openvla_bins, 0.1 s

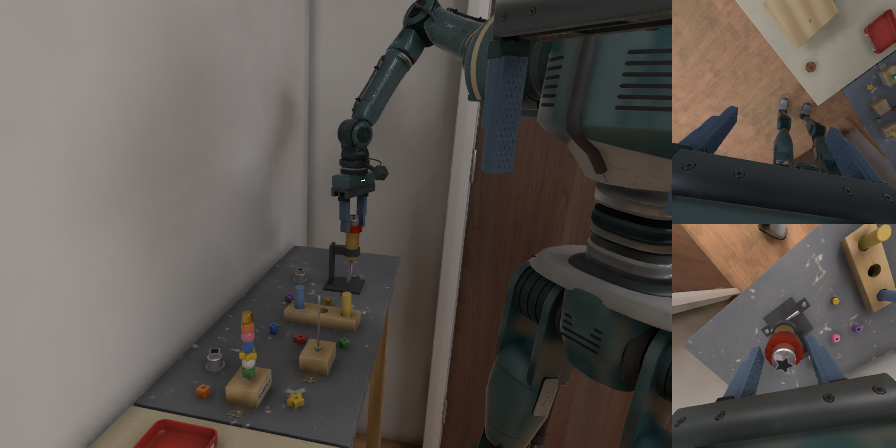R 40 1 1035, -1 96 27, -60 21 -77, 53. L 136 -31 250, -3 96 28, -40 -27 88, 110. Base. Camera 445, 3 -96 -28

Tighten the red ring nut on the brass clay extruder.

128 128 128 128 128 128 124 128 128 128 128 128 128 255 128 128 128
